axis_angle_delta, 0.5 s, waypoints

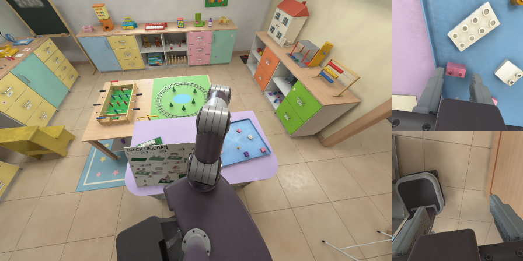R 323 -432 1031, 0 0 -100, 0 -100 0, 94. L 269 451 829, -1 -1 -100, 90 -44 -1, 41. Base. Head 65 56. Camera -28 65 1673, 24 51 -83, 91 -42 0

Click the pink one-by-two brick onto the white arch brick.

right position: 0.0 0.0 0.0; rotation: -0.07 -1.00 -0.01 0.1
left position: -0.2 0.2 -1.3; rotation: -0.04 -0.24 0.97 0.5
base: 0.0 0.0 0.0
